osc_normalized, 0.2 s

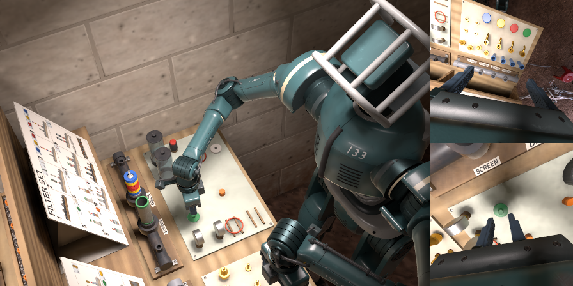R 412 -283 72, -1 0 -100, -25 -97 0, 30. L 406 199 413, 0 0 -100, 0 100 0, 110. Base. Camera 721 586 1530, -27 -57 -78, -88 48 -5

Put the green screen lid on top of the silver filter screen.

[0.000, 0.001, -0.066, 0.000, 0.000, 0.000, 0.46, 0.000, 0.000, 0.000, 0.000, 0.000, 0.000, -1.00, 0.000, 0.000, 0.000]
